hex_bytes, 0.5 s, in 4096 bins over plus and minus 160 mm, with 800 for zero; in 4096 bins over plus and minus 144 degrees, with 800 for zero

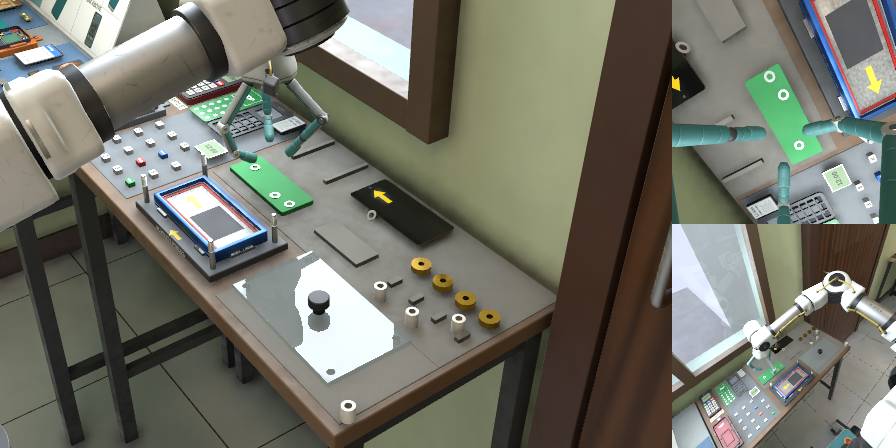R -95 743 1183, 0 100 0, -92 0 38, 49, tips 0 -31 172, 28 16 179, -26 15 172. Base. Camera 782, 0 59 81, 100 -1 0

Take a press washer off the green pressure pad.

7D189589E8038037F4DB58008717FC7927BD7E58557D1803800800800
